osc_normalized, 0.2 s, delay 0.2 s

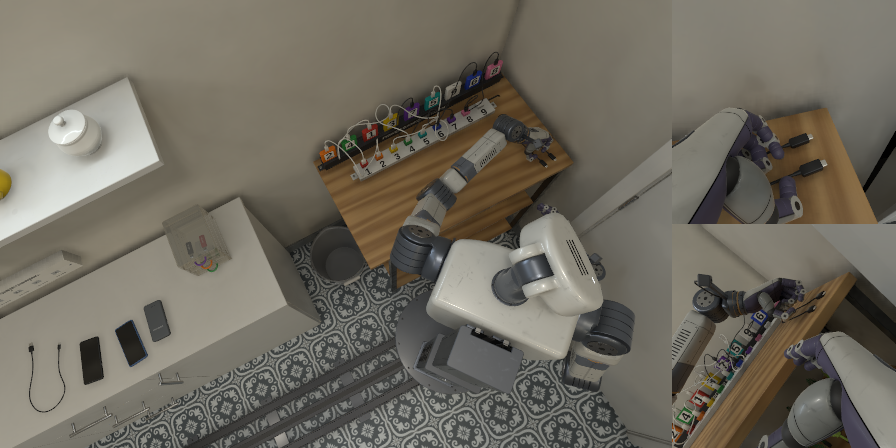R 417 -86 842, -3 100 2, 100 3 1, 96, tips 15 -12 123, 21 106 124, 4 106 125, -13 107 122, -28 104 102. L 653 -17 840, -21 -37 -90, -88 48 0, 10, tips 17 -29 106, 18 -65 107, 6 -44 74, -10 -40 66, -21 -39 60. Base. Camera -201 157 2256, 23 25 -94, 42 -90 -13

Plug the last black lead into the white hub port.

[0.000, 0.000, 0.000, 0.000, 0.000, 0.000, -1.00, 0.000, 0.000, 0.000, 0.000, 0.000, 0.000, 0.000, 0.000, 0.000, 0.000, 0.000, 0.000, 0.000, 0.000, 0.000, 0.000, 0.000, 0.000, -0.001, 0.005, 0.001, 0.79, 0.000, 0.000, 0.000, 0.000, 0.000, 0.000, 0.000, 0.000, 0.000, 0.000, 0.000, 0.000, 0.000, 0.000, 0.000, 0.000, 0.000, 0.000]
